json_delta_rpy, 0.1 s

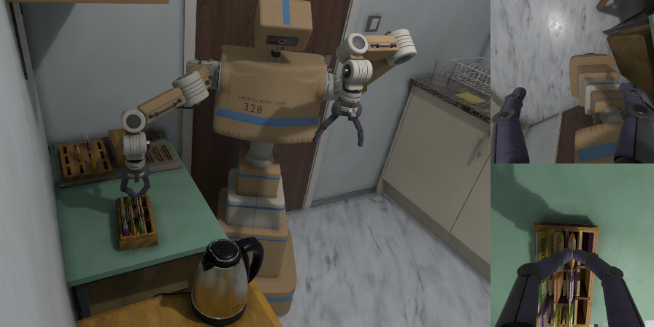R 402 -444 87, -20 -7 -98, -33 94 0, 0, tips 0 -7 145, 0 7 146. L 352 210 338, 0 0 -100, 0 -100 0, 126, tips 0 75 146, 0 -74 147. Base. Camera 1469 -153 937, -84 5 -54, 0 99 10

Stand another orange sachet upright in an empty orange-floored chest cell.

{"right": {"position": {"x": 0.3, "y": 0.7, "z": 2.3}, "rotation": {"roll": 0.0, "pitch": 0.1, "yaw": -0.5}, "grip": 0.01, "thumb": {"thumb_x": 0.0, "thumb_y": -2.4, "thumb_z": 0.1}, "index": {"index_x": 0.0, "index_y": 2.2, "index_z": 0.2}}}
